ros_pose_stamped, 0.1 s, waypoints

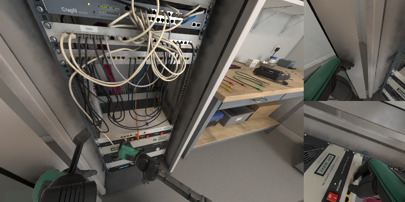R 555 -18 620, 95 -3 -32, 7 99 10, 1, tips 15 35 126, 16 58 127, 6 45 62, -10 43 56, -22 41 51. L 394 145 768, 41 -12 -90, -22 -97 3, 96, tips 15 12 123, 21 -106 124, 4 -106 125, -13 -107 122, -28 -104 102. Camera 219 -27 1169, 75 -28 -60, -28 -96 9
right_pose: {position: {x: 0.5552, y: -0.0183, z: 0.6198}, orientation: {x: 0.055, y: 0.811, z: 0.020, w: 0.582}}
right_gripper: {position: 0.0012}
right_thumb: {thumb_x: 0.0146, thumb_y: 0.0352, thumb_z: 0.1256}
right_index: {index_x: 0.0156, index_y: 0.0579, index_z: 0.1269}
right_middle: {middle_x: 0.0064, middle_y: 0.0449, middle_z: 0.0625}
right_ring: {ring_x: -0.0098, ring_y: 0.0427, ring_z: 0.0558}
right_little: {little_x: -0.0216, little_y: 0.0414, little_z: 0.0511}
left_pose: {position: {x: 0.3943, y: 0.1452, z: 0.7682}, orientation: {x: 0.970, y: -0.106, z: 0.216, w: 0.037}}
left_gripper: {position: 0.0960}
left_thumb: {thumb_x: 0.0151, thumb_y: 0.0120, thumb_z: 0.1231}
left_index: {index_x: 0.0211, index_y: -0.1056, index_z: 0.1242}
left_middle: {middle_x: 0.0039, middle_y: -0.1062, middle_z: 0.1253}
left_ring: {ring_x: -0.0126, ring_y: -0.1069, ring_z: 0.1215}
left_little: {little_x: -0.0281, little_y: -0.1044, little_z: 0.1022}

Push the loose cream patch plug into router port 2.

right_pose: {position: {x: 0.5553, y: -0.0184, z: 0.6204}, orientation: {x: 0.059, y: 0.811, z: 0.017, w: 0.583}}
right_gripper: {position: 0.0000}
right_thumb: {thumb_x: 0.0155, thumb_y: 0.0478, thumb_z: 0.1220}
right_index: {index_x: 0.0177, index_y: 0.0453, index_z: 0.1231}
right_middle: {middle_x: 0.0063, middle_y: 0.0449, middle_z: 0.0633}
right_ring: {ring_x: -0.0100, ring_y: 0.0430, ring_z: 0.0556}
right_little: {little_x: -0.0211, little_y: 0.0407, little_z: 0.0510}
left_pose: {position: {x: 0.3936, y: 0.1449, z: 0.7684}, orientation: {x: 0.970, y: -0.106, z: 0.216, w: 0.037}}
